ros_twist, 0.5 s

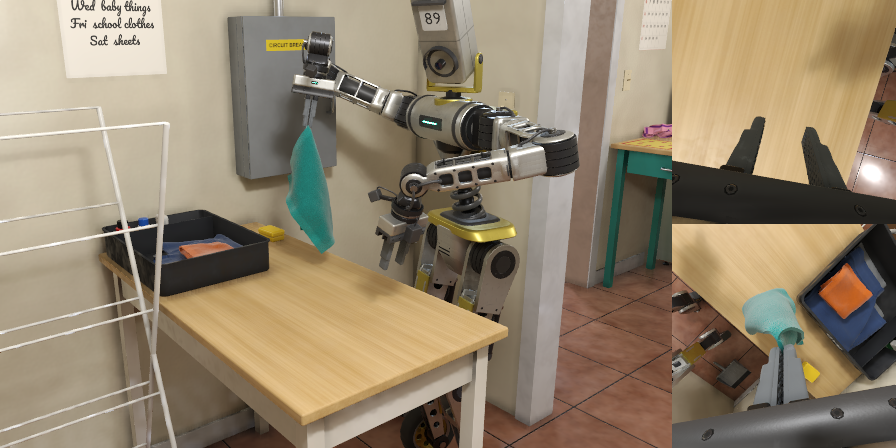R 428 -113 411, 20 3 -98, 95 -27 19, 2. L 384 309 142, 9 -30 -95, -95 -31 0, 40. Base. Camera 1020 1529 631, -36 -89 -28, -92 38 -1

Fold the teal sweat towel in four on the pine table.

right_twist: {linear: {x: 0.000, y: 0.000, z: 0.000}, angular: {x: 0.00, y: 0.00, z: 0.00}}
right_gripper: {position: 0.000}
left_twist: {linear: {x: 0.000, y: 0.000, z: 0.000}, angular: {x: 0.00, y: 0.00, z: 0.00}}
left_gripper: {position: 0.040}
cmd_vel: {linear: {x: 0.000, y: 0.000}, angular: {z: 0.000}}
